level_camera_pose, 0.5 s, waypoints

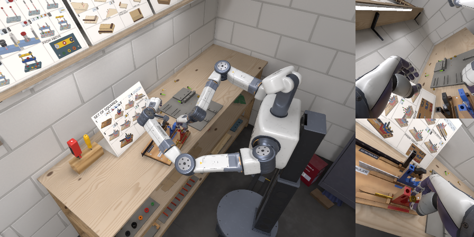R 21 1161 1085, 0 100 0, -76 0 64, 5, tips 12 33 124, 19 60 126, 7 45 63, -10 42 57, -21 41 52. L -116 989 1108, 11 82 57, -16 58 -80, 18, tips 15 -31 124, 21 -64 125, 4 -63 125, -12 -64 122, -27 -66 110. Base. Camera 1253, 0 70 72, 100 1 0
R505790521500600500424500564005t500500500i500500500m500500500r500500500l500500500 L471747527511582557484558420018t500500500i500500500m500500500r500500500l500500500 B500500500

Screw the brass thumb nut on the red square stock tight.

R505790521500600500423500564017t501491500i498510500m500499506r500499504l500500503 Li500499500r500499500
